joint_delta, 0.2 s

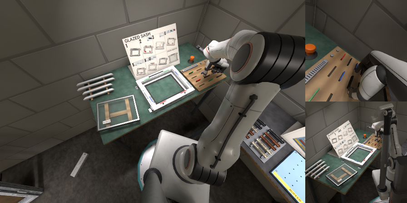R joints -4 26 102 -62 40 75, 719 -42 63, 3 -1 -100, 74 -67 3, 37, tips 21 26 177, 22 108 178, 9 62 106, -14 57 93, -31 55 84. Torso joints 470. Base. Camera 4 177 698, 46 15 -87, 32 -95 0

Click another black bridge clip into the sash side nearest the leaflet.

R500509503487492521501t499500500i500500500m500500500r500500500l500500500 B500500500
